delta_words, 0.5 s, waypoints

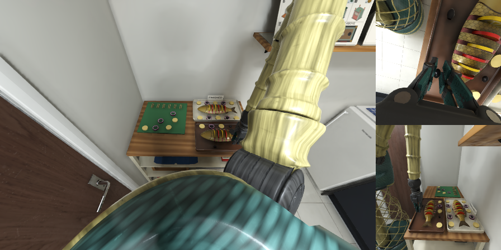R 311 706 451, -1 100 1, 1 -1 100, 15. Base. Head -40 51. Camera 789, 0 77 64, 100 0 0

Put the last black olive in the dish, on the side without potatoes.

R right 7 down 28 near 4 tipright 1 close 2 B500500500
